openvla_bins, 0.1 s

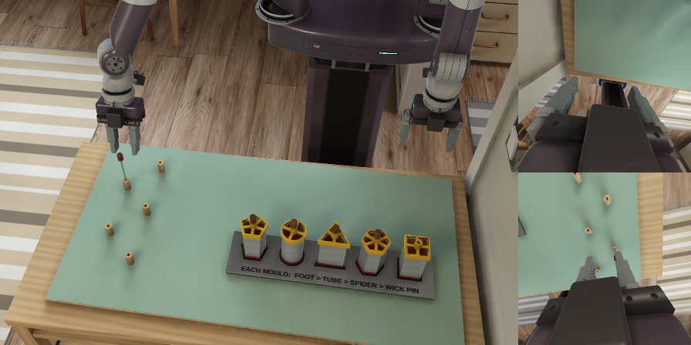R -308 -59 1356, -3 81 59, -99 -11 9, 39. L 380 -70 1346, 0 65 76, -99 -11 9, 94. Base. Camera 2018, 0 -65 -76

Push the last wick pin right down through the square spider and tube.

122 127 131 128 128 128 105 128 128 128 128 128 128 255 128 128 128
